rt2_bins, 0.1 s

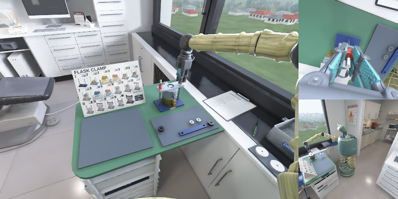R 873 -285 188, 0 0 -100, -96 -27 0, 16. Base. Head -5 40. Camera 135 -9 657, 76 -7 -64, -9 -100 0

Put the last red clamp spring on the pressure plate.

0 128 128 128 128 128 128 158 128 128 128 128 128
